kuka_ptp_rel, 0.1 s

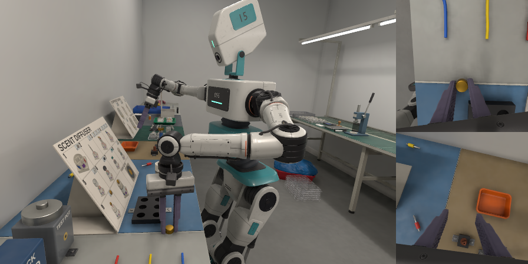R joints 93 74 -80 127 -102 90 64, 438 -329 179, 37 -8 -93, -21 -98 0, 60. L joints 67 61 -75 95 -101 86 116, 468 353 14, 0 0 -100, 99 -12 0, 25. Torso joints 353. Base. Camera 641 918 449, -39 -89 -24, -92 39 5

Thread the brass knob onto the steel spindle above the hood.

L: PTP_REL {A1 0.18, A2 0.04, A3 0.11, A4 0.10, A5 0.12, A6 0.27, A7 0.03}
L: GRIP(0.0)
